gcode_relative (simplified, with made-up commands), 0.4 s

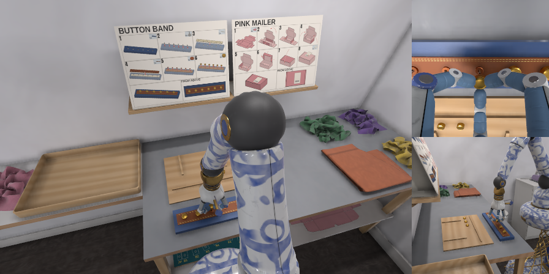R 400 8 54, 0 0 -100, 51 86 0, 15, tips 0 -16 132, 13 7 132, -13 7 132. Base. Head -15 41. Camera 21 130 769, 73 -19 -66, -26 -97 0

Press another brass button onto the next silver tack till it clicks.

G91 G1 X-3.4 Y-0.9 Z-9.8 A0.0 B0.0 C0.0 S0.3
